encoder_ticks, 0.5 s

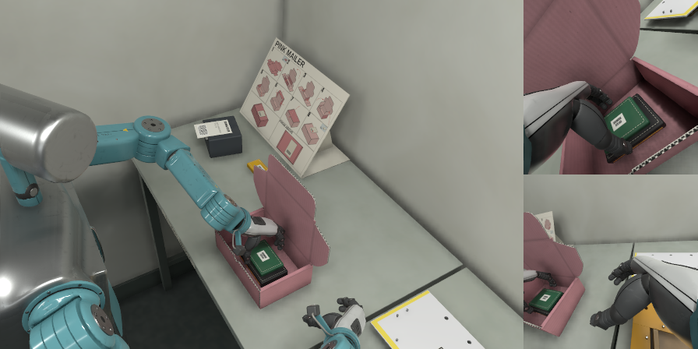R joints 28 31 7 97 69 -81 26, 531 -263 132, -7 76 -64, 99 -1 -12, 74, tips 15 2 124, 21 91 125, 4 91 125. L joints 82 13 -96 94 36 -81 91, 527 0 50, 1 0 -100, -100 -4 -1, 81, tips 15 1 124, 21 -94 125, 4 -94 125. Torso joints 294. Base. Camera 124 -707 1037, 37 65 -66, 87 -49 0
2368,2396,2122,3156,2836,1130,2349,74,15,2,124,21,91,125,4,91,125,2985,2193,961,3112,2462,1129,3082,81,15,1,124,21,-94,125,4,-94,125,294,0,0,2048

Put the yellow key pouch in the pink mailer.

2369,2396,2122,3156,2836,1130,2349,74,15,3,124,21,91,125,4,91,125,3046,2205,1027,3164,2537,1052,3047,81,15,2,124,21,-95,125,4,-94,125,294,0,0,2048
